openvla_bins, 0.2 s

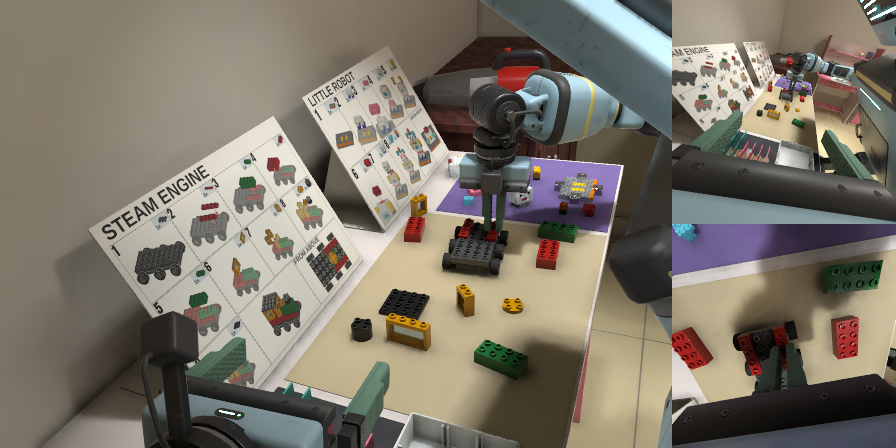R 278 -1 1068, 9 88 46, 92 10 -37, 8. L -25 110 464, 36 -25 90, 93 9 -35, 110. Base. Camera 577, -10 -88 -47

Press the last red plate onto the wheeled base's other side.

128 128 129 128 128 128 1 128 128 128 128 128 128 255 128 128 128
